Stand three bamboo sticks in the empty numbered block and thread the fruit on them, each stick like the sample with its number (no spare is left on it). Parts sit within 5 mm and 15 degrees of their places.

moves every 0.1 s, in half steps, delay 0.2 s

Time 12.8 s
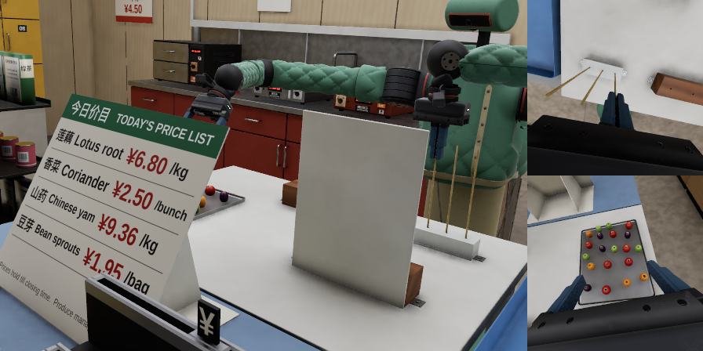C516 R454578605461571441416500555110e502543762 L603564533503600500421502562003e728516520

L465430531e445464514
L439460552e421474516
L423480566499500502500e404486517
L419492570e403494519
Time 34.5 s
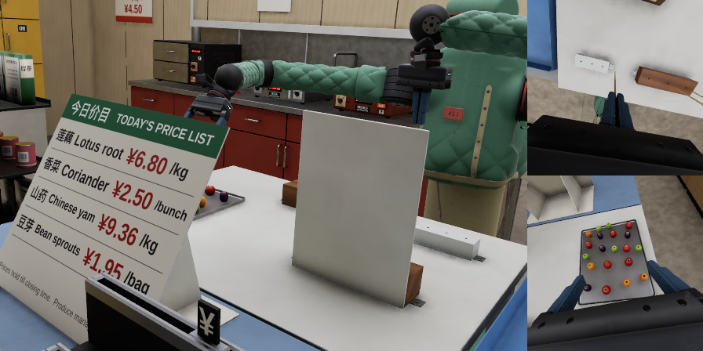C516 R454578605461571441416500555110e502543762 L590550543502600500421501562003e717507523

L435506559499500502500e415502521
L444512551e423508519
L460510536
L475508527
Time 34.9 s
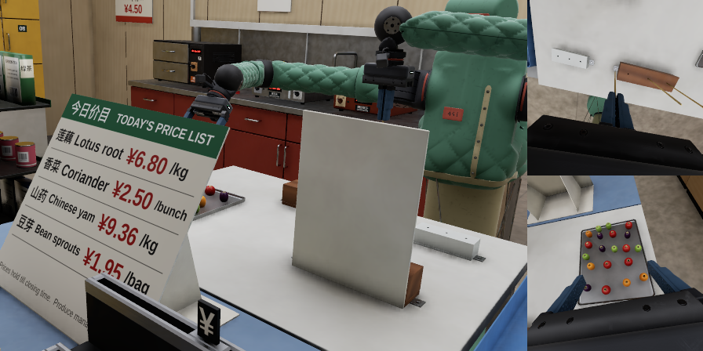C516 R454578605462571441416500555110e502543762 L573552558501600500422501562003e696505528

L484506519
L494502510
hold
L501498503
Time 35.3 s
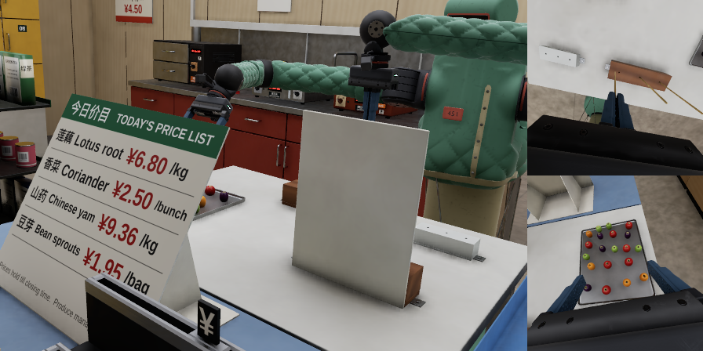C516 R454578605461571441416500555110e502543762 L568554562500600500422500562003e691506530

hold
hold
hold
L496498507
L487502513
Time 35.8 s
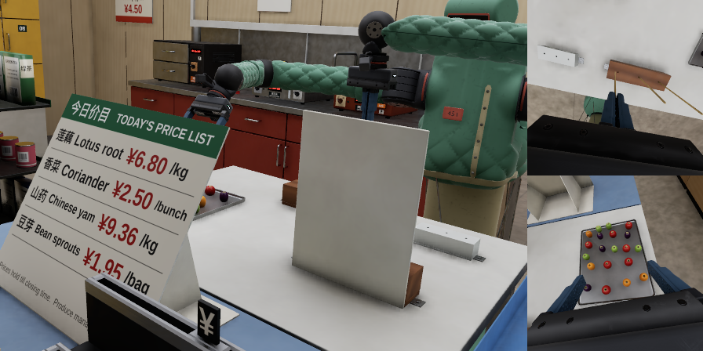C516 R454578605461571441416500555110e502543762 L568554562500600500422500562003e690506530

L488504512
L497504505
L503506502
L504508500
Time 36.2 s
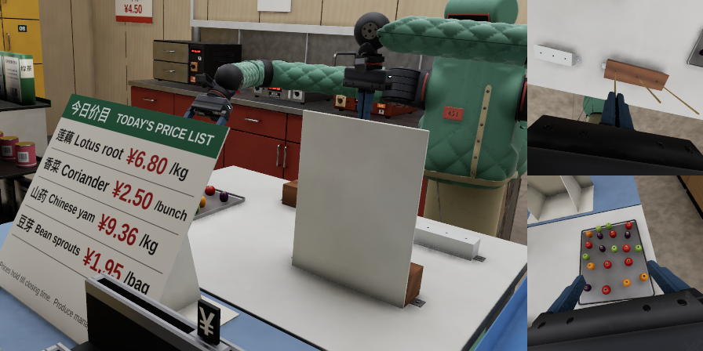C516 R454578605462571441416500555110e502543762 L565555564500600500421501562003e688507531

hold
hold
hold
L503514502
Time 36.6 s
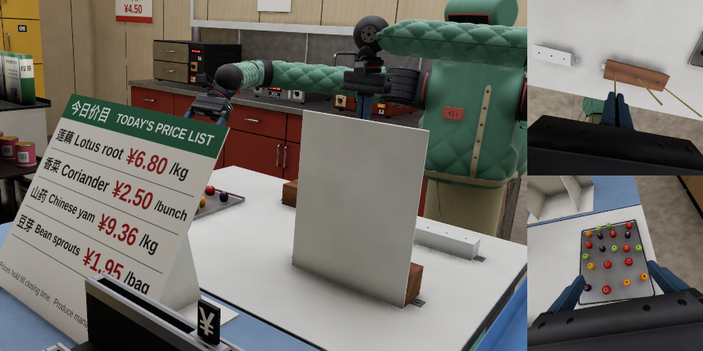C516 R454578605461571441416500555110e502543762 L565557564500600500422500562003e688507530

L503530502
L503540499
L503542499501500503500
L503534502
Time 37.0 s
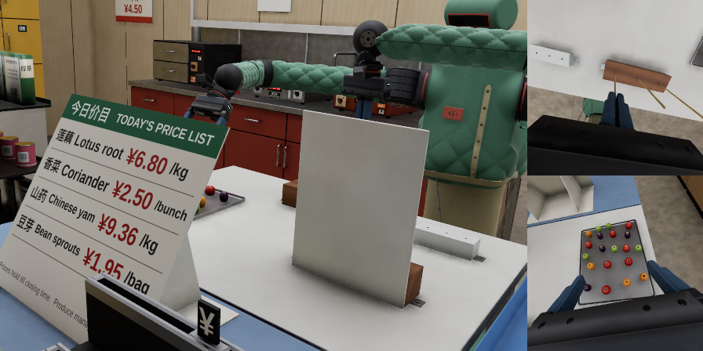C516 R454578605461571441416500555110e502543762 L565560564501600500422501562003e687509530

L503520502500500500525
hold
hold
hold
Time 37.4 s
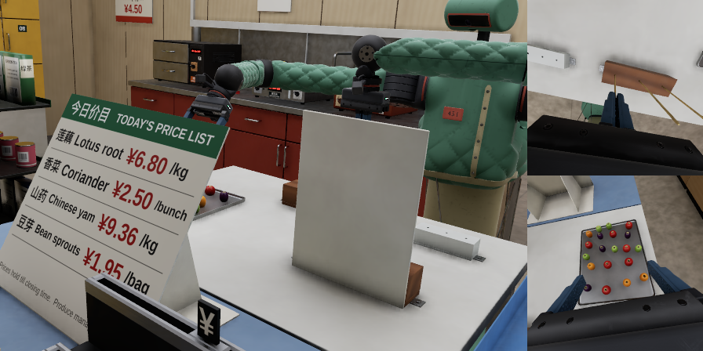C516 R454578605461571441416500555110e502543762 L565568564501600500422501562013e687514529

hold
hold
R518508490500500500460 L503478502e489490507
R533526480500502500460 L503456502
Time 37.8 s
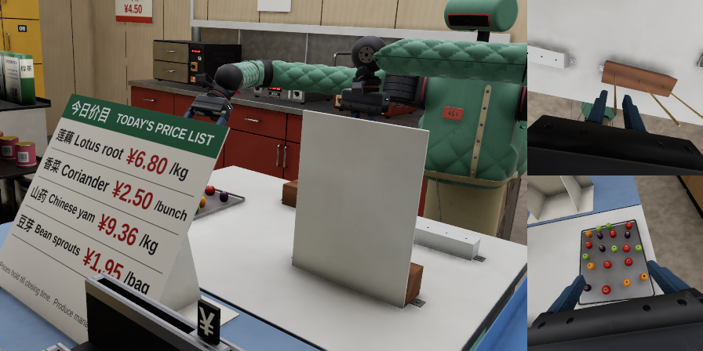C516 R454578605461571441416500555110e502543762 L565568564500600500421500562028e687514529

R544552473499508502460 L507430497
R547572472499512502460 L514422492
R539582477500514500463 L538438471
R530580485500516500500 L564466452
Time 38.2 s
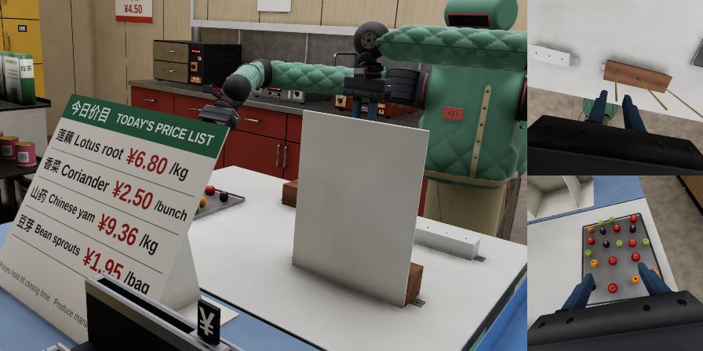C516 R461587600459570442419500558067e501543759 L566558564500600500422500562028e688509530

R520564491500516500500 L577484441e567506477
R511546497500514500500 L583492440e572510478
R506524501 L581496441e571516479
R502514504500502500500 L580498440500500500500e569516483
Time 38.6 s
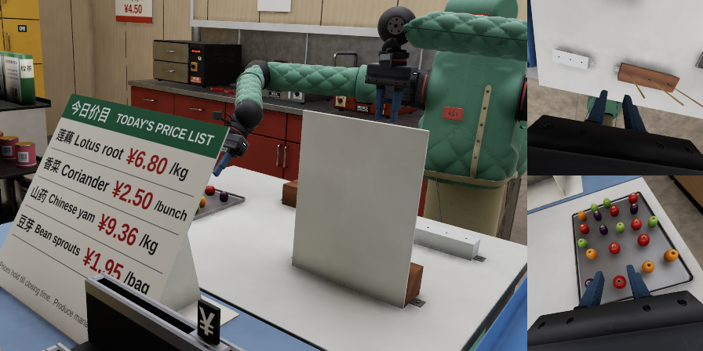C516 R466605597452571448427500568041e498544751 L581551551500600500422500562028e706506525

L577496441e569514485
R502498501 L578496439e565516488
L581498439e564518490
L576498443e561518492
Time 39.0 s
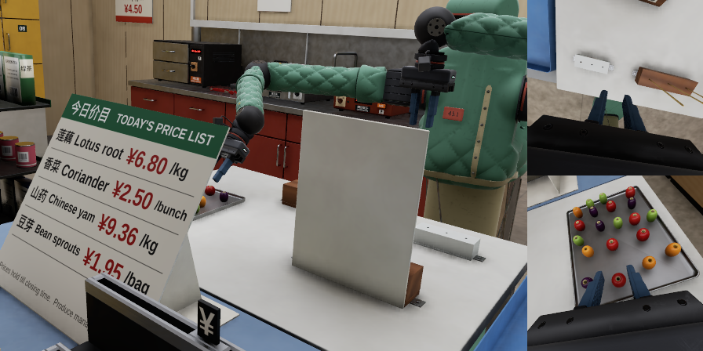C516 R466607597451571448427500569041e498544751 L599551537500600500422500562028e725508522

L559498456e544512496
L542498469
L523496486
hold
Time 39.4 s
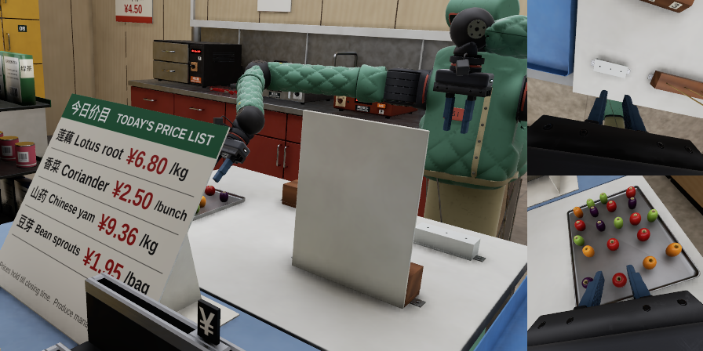C516 R466607597451571448427500569041e498544751 L612551527500600500422500562028e738510521

hold
hold
R503514499 L504498500
R502532501502500501500
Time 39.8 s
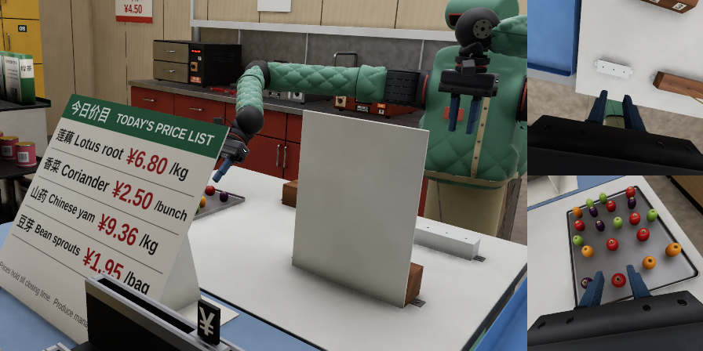C516 R466607597452571448427500569041e498544750 L612551527500600500421500562028e739510521

R499538502e494500475
R499534502e492500479
R502522501e492502481
R503510502e493504484
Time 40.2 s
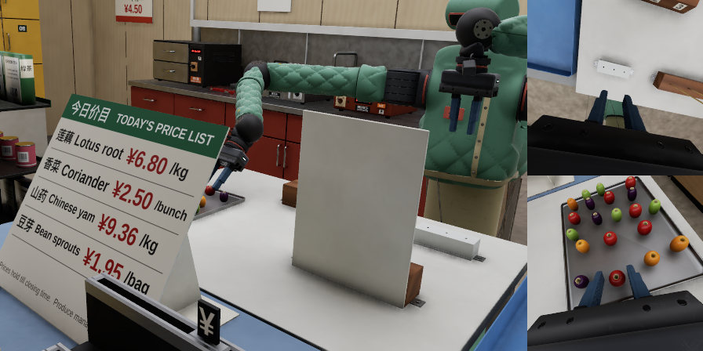C516 R466614597451571449427500569041e498545749 L612551526500600500421500562028e739510521

Re495500485
R504496500
R503496499500500500485
hold
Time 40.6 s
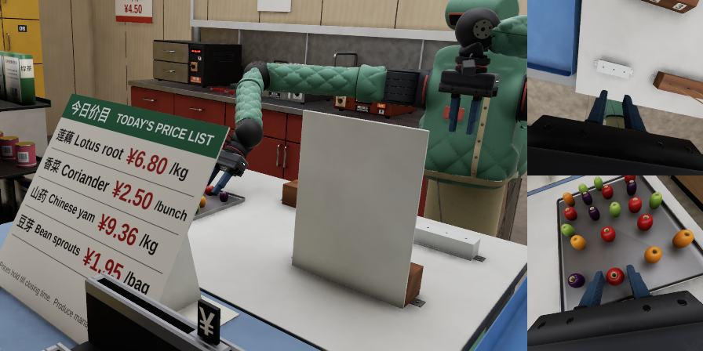C516 R466617597451571449427500569041e497545748 L612551527500600500421500562028e739510521

R502496501
hold
hold
hold
R503474502500500500496
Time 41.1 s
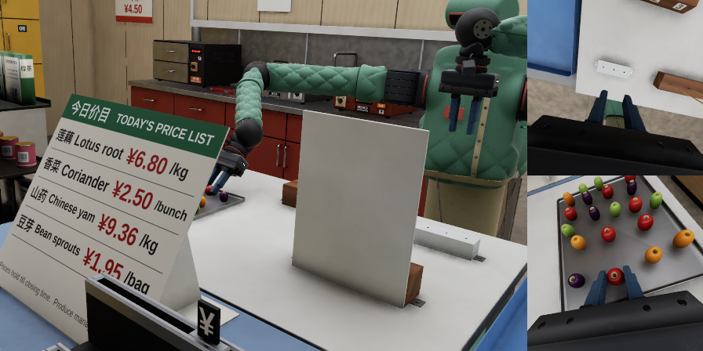C516 R466617597451571449427500569029e497545748 L612551526500600500421500562028e739510521

R506450501
R523428509
R544420517499498502500
R567422524499496502500
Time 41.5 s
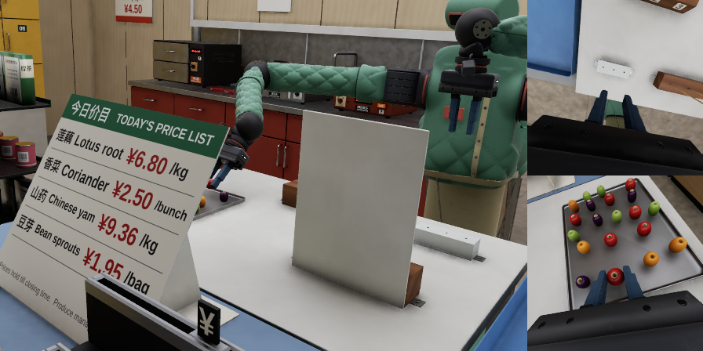C516 R466610597452571449427500569029e498545749 L612551526500600500421500562028e739510521

R584436527500496500500
R592446525500496500500
R595454520500494500500
R599456517501494498500
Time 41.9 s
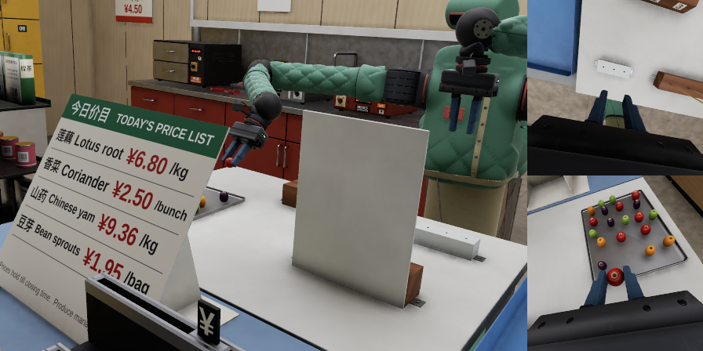C516 R484594603452570447425500567029e501544758 L613551527500600500421500562028e739510521

R602456512501494498500
R602456505500494500500
R602458498500494500500
R602456489e483476450
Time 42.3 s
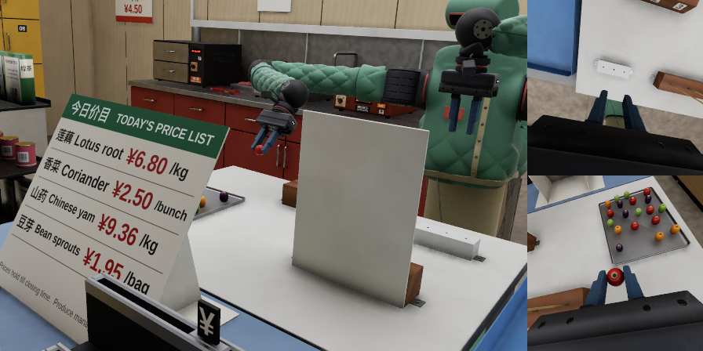C516 R503586606455571446423500564029e502544760 L612551526500600500421500562028e739510521

R599456482500496500500e480468437
R597454474500494500500
R597454467501494498500
R592452459500496500500
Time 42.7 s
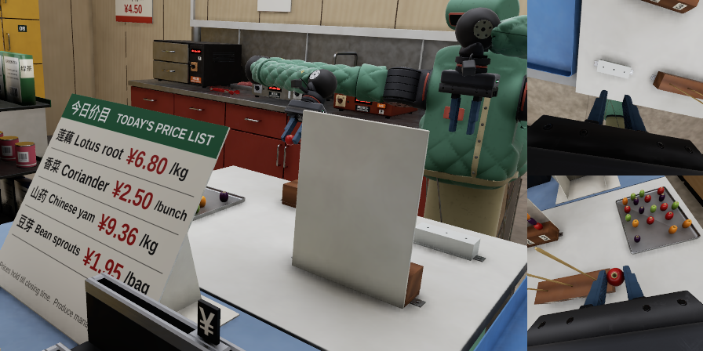C516 R527576603457570444420500560029e498538748 L612551526500600500421500562028e738510521

R589452453500496500500e482450389
R586450446500496500500
R580450443500496500500
R578452439500496500500
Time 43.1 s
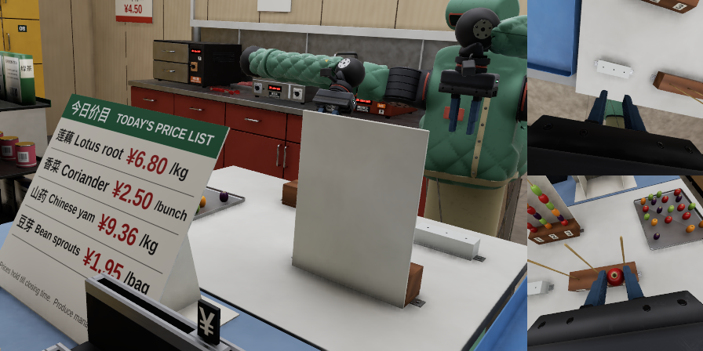C516 R546566593459571442418500558029e494527725 L612551526500600500421500562028e738510521

R576454436500496500500e508446381
R568456436500496500500
R560460443
R548472459500498500500
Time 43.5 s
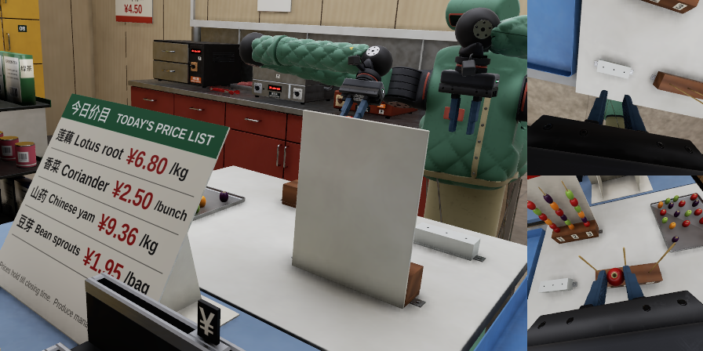C516 R562556578460571442417499556029e496515700 L612551526500600500421500562028e738510521

R535478472
R523486486498498499500
R514492492
R508496498
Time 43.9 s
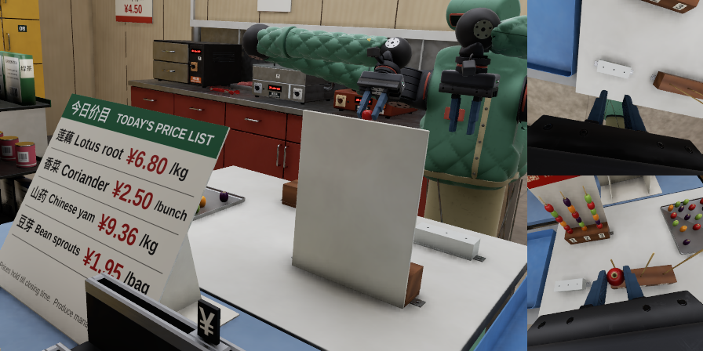C516 R570552571461571441416500555029e498511689 L612551526500600500421500562028e738510521

hold
hold
hold
hold
R490498482
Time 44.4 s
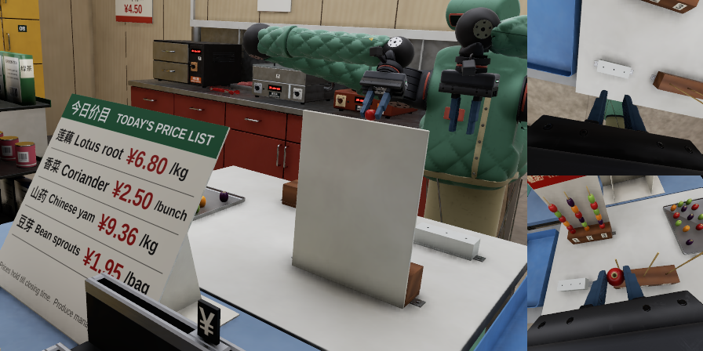C516 R570552571462571441416500554029e499511688 L612551526500600500421500562028e738510521

R477498465
R474500461
R479502469e502504485
R488504481
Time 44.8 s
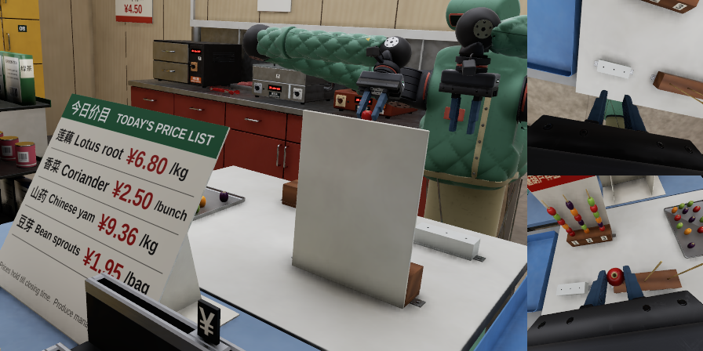C516 R566552565462571441416500554029e499512686 L612551526500600500421500562028e738510521

R499506495499500502500
R504510500
R504518500
R503534499
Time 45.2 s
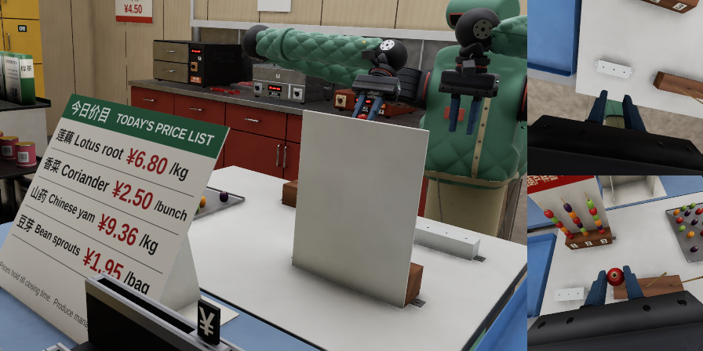C516 R564555562461571441416500555029e499512686 L612551527500600500421500562028e738510521

R502552501
R503574502
R503590502
R503596502e495548481
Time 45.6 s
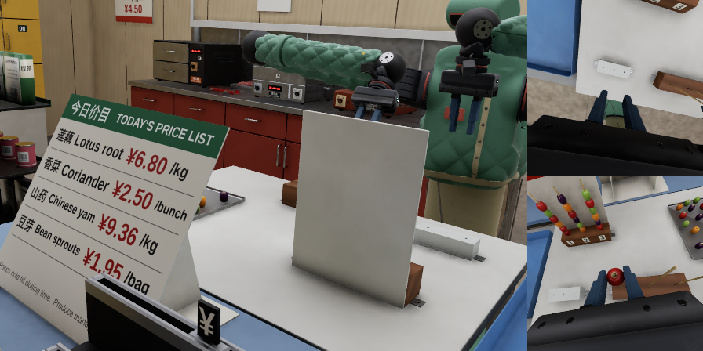C516 R564567562461571441416500554029e497518684 L612551526500600500421500562028e738510521

R505598503e496548479
R506596501e497550477
R504588500e499548478
R503576502e499544483
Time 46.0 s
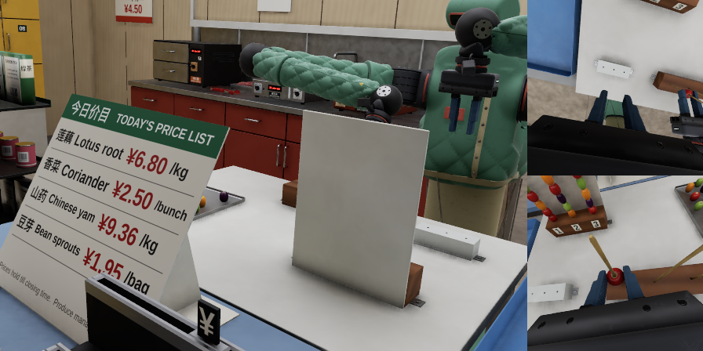C516 R564588562461571441416500555029e496528681 L612551526500600500421500562028e738510521

R503556502e499532486
R503534502
R503516502500500500516
R502504501
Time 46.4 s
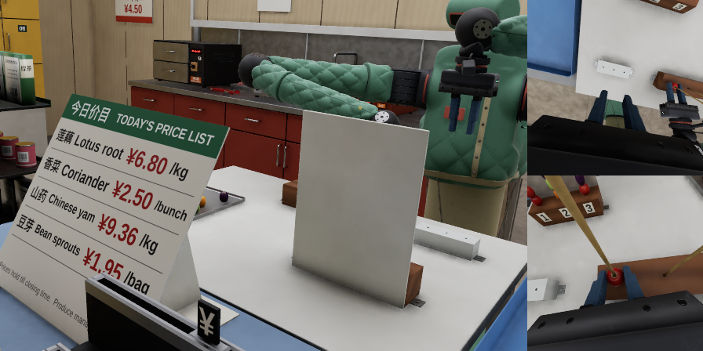C516 R564602562461571441416500554029e496535679 L612551526500600500421500562028e738510521

hold
hold
hold
hold
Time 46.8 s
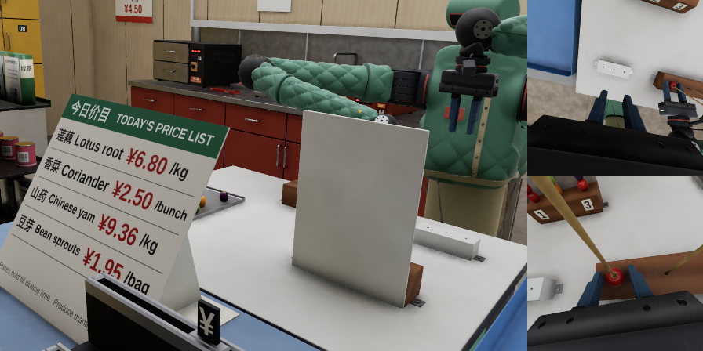C516 R564603562461571441416500554045e496536679 L612551526500600500421500562028e738510521

hold
R515486518
R523476539
R509470563500502500500
R487472581
R458480587500502500500
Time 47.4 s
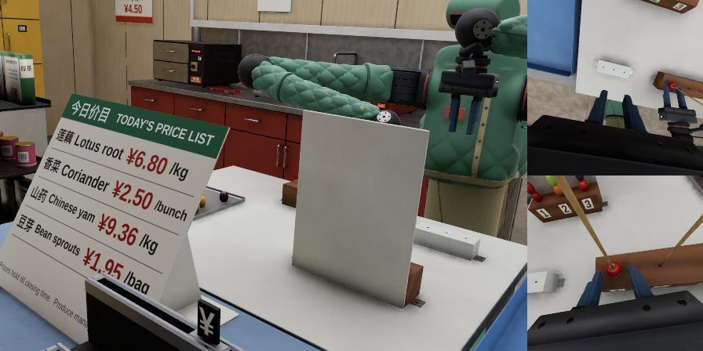C516 R566599570461571441416500555045e495534684 L612551526500600500422500562028e738510521

R435488585500504500496
R422492579e496508635
R417494576502504501500e502512641
R412494569502504501500e510520639
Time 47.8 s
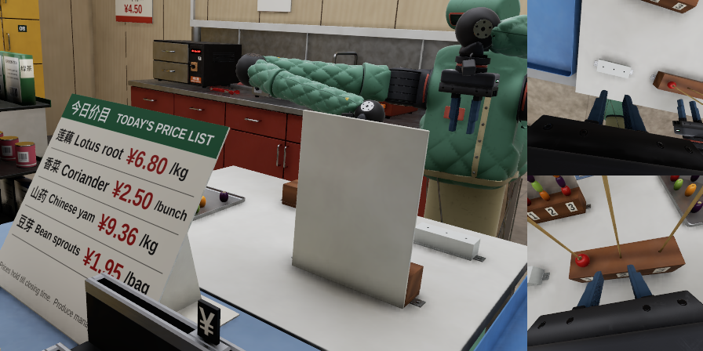C516 R553597588460571442418500557041e492536712 L612551527500600500421500562028e738510521

R410498558500506500500e516524621
R402498546500506500500
R396502538500506500500
R393506522500506500500
